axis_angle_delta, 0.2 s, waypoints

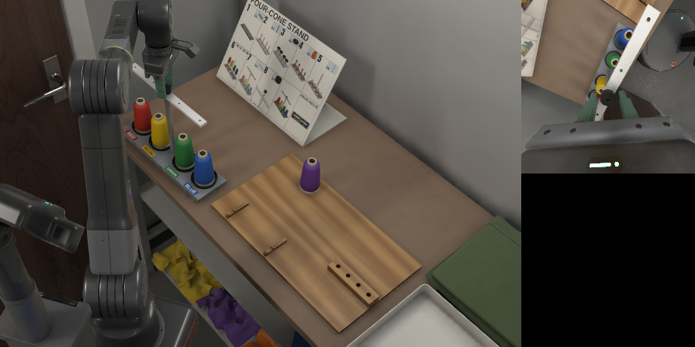R 603 98 261, 0 0 -100, -100 0 0, 39. Base. Camera -595 -490 1469, 63 18 -76, 28 -96 1

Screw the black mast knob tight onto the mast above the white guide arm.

position: 0.0 0.0 0.0; rotation: 0.00 0.00 1.00 25.0
base: 0.0 0.0 0.0
